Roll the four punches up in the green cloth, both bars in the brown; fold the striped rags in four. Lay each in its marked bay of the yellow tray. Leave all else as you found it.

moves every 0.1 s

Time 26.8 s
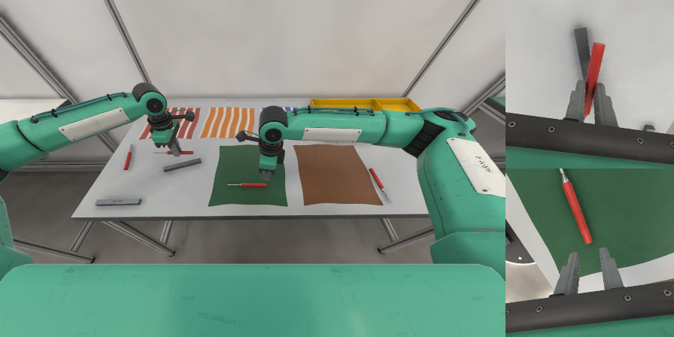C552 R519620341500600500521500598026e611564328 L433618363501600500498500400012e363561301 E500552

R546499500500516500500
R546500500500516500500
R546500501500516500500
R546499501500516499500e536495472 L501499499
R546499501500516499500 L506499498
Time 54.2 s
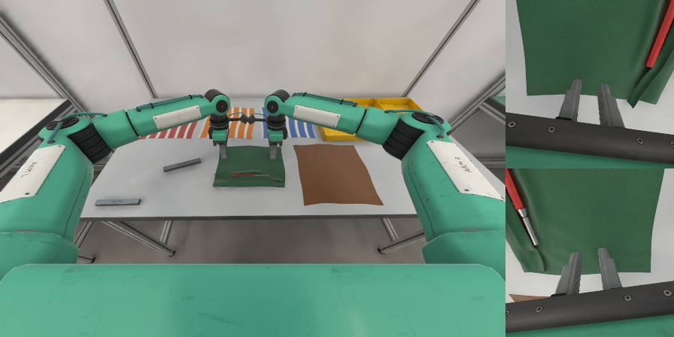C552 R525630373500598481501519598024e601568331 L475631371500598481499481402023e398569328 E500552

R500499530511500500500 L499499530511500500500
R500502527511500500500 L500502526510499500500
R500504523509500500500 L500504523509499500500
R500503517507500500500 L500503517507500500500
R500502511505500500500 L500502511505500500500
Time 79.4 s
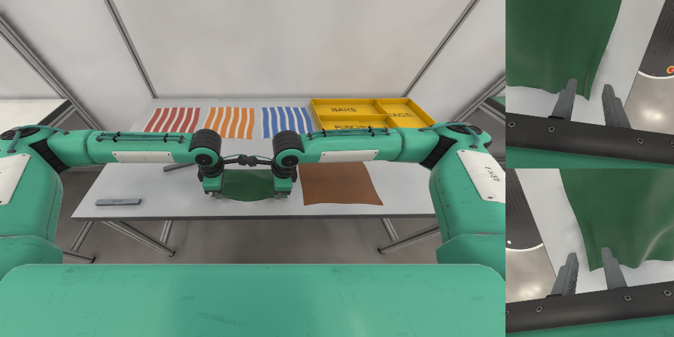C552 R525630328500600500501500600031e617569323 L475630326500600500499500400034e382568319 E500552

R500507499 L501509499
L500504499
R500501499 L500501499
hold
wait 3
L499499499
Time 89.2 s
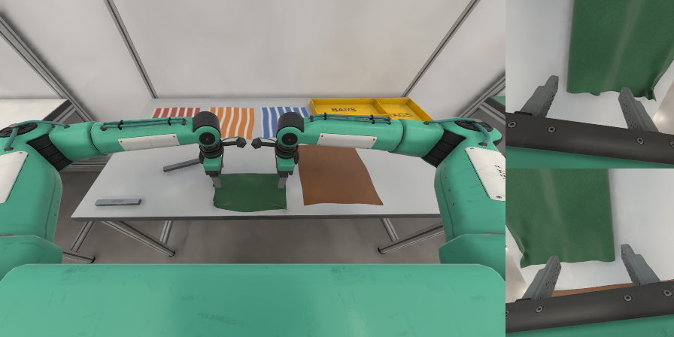C552 R529628345500600499500501600080e618567323 L473628343500600500499500400080e383567319 E500552

R500509501501500500503 L500509500
L500505499
hold
hold
R500500499
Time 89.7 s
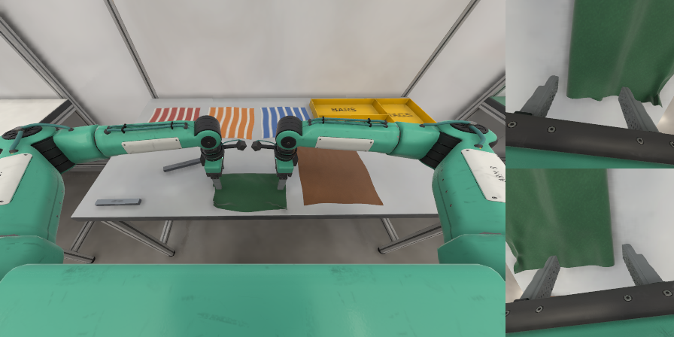C552 R529631345500600500500500600083e618568323 L473631344500600500499500400080e383568319 E500552

hold
hold
hold
R500502499500500500497 L501502499
R499505499 L501505499
R499506499 L501507499
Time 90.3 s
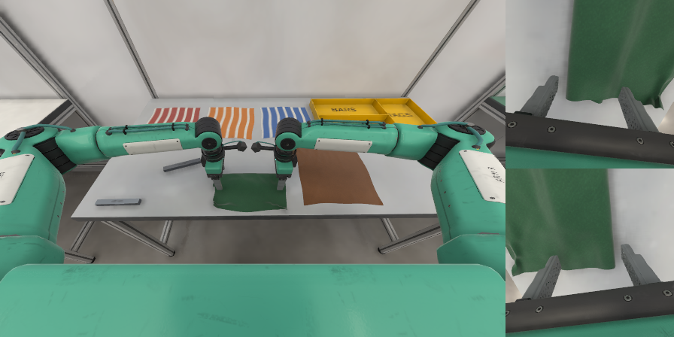C552 R529633345500600500500500600080e618569323 L474633344501600500499500400080e383569319 E500552

R499505500 L501507499
R499505500 L501506499
R499505499 L501505499
R500504499 L500504500
R500503499 L500503500
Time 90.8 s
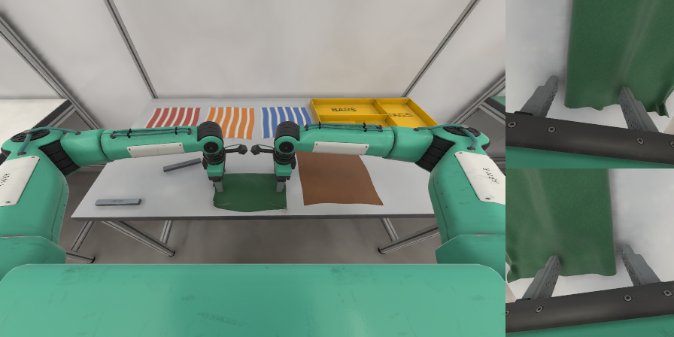C552 R528636345500600500500500600080e618570323 L474636344500600500499500400080e384571319 E500552

R500504499 L500503499
R500504499 L500503499
L500502499
hold
hold
R500500499500500500492 L500499499500500500492
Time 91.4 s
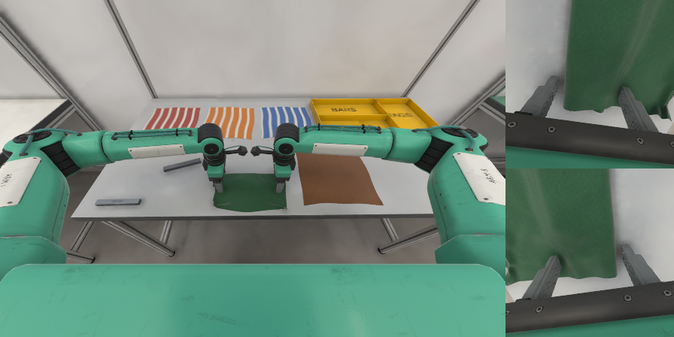C552 R528637345500600500500500600080e617571323 L474637344501600500499500400080e384572319 E500552

hold
hold
hold
R500500500501500500492 L501499499501500500492
hold
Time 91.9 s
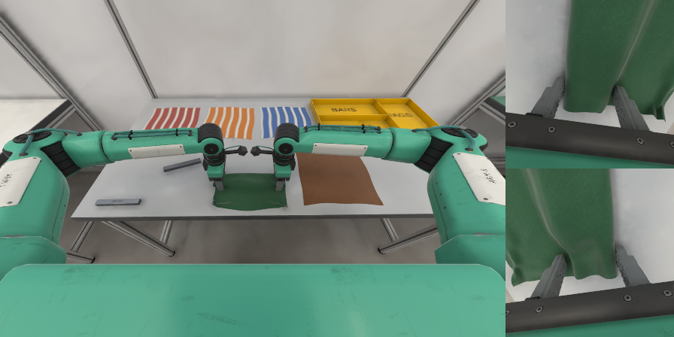C552 R528637345500600500500500600064e617571323 L474637343501600500499500400064e384572319 E500552

hold
R501500499 L500500500
hold
hold
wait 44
R500500499500500500490 L500499499500500500490
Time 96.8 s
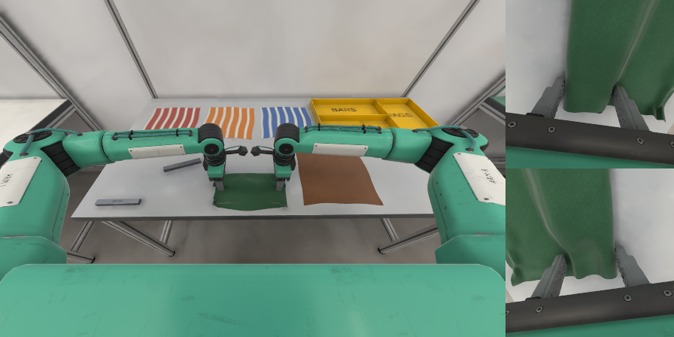C552 R529637345500600500500500600064e618571323 L474637344501600500499500400064e384572319 E500552

R500500499500500500490 L500499499500500500490
R500500499500500500490
hold
R500500500501500500492 L500500499500500500490
L500500499500500500490
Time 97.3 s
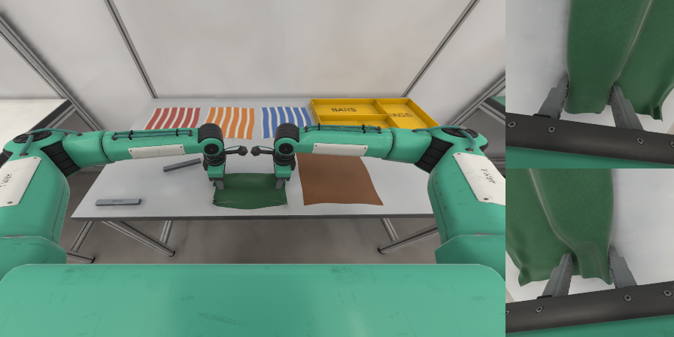C552 R528637345500600500500500600045e617571323 L474637343501600500499500400046e384572319 E500552

R500500499500500500503
L500499500500500500504
hold
hold
R500500499501500500490 L500499499500500500490
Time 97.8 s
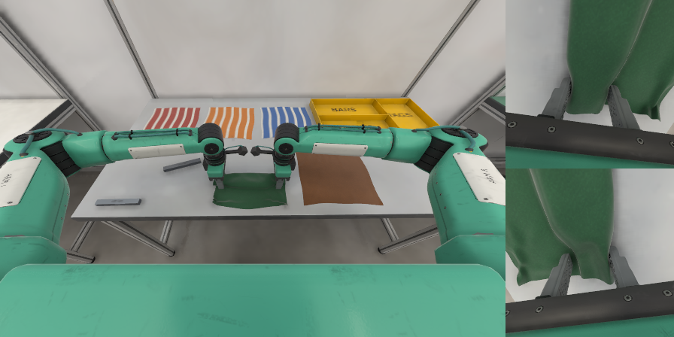C552 R528637345500600500500500600048e617571323 L474637344500600500499500400048e384572319 E500552

R500500499501500500490 L500499499500500500490
hold
R500500500
R500500500500500500490 L500500499501500500490
R500500499500500500490 L500500499500500500490
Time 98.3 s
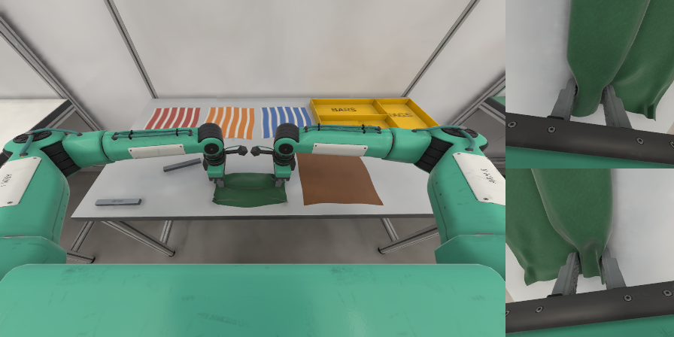C552 R528637345500600500500500600029e617571323 L474637344501600500499500400028e384572319 E500552

R500500499500500500503 L500499499500500500503
hold
hold
R500500499500500500490 L500500499500500500490
R500500499500500500490 L500500499500500500490
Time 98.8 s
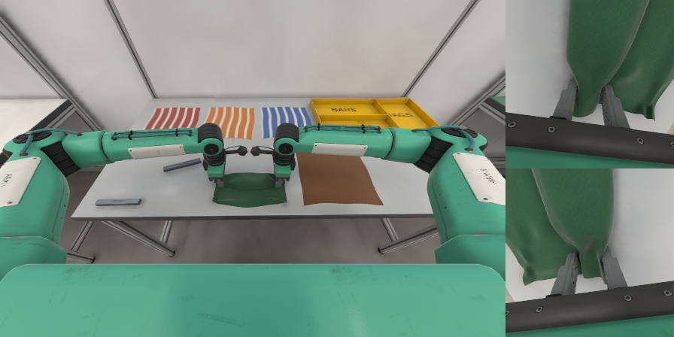C552 R528637345500600500500500600028e617571323 L474637344501600500499500400028e384572319 E500552

hold
hold
R501500500501500500490 L500499500500500500490
R501500500501500500490 L500499500500500500490
R500500499500500500504 L500499499500500500504
